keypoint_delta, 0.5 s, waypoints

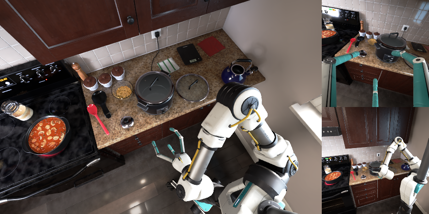R 7 814 185, -46 49 74, 89 33 32, 115, tips 0 -63 200, 56 32 200, -56 32 200. Base. Camera 1099, -2 91 42, 100 2 0

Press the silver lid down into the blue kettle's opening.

R434532518536476529436505465t500523500i480489500m520489500 B500500500
